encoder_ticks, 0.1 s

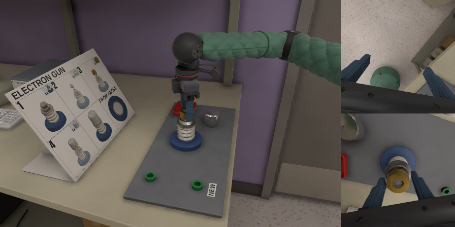R joints -32 85 40 126 91 -99 -153, 525 -551 128, 0 0 -100, -11 99 0, 52. L joints 90 13 -62 70 80 -116 55, 903 -24 314, 0 0 -100, 0 -100 0, 110. Torso joints 497. Camera 647 201 557, -8 -87 -49, -99 10 -2
1689,3016,2503,3479,3083,922,302,52,3075,2193,1339,2846,2957,731,2675,110,497

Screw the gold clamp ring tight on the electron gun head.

1689,3016,2503,3478,3084,921,302,12,3075,2193,1339,2846,2957,731,2675,110,497
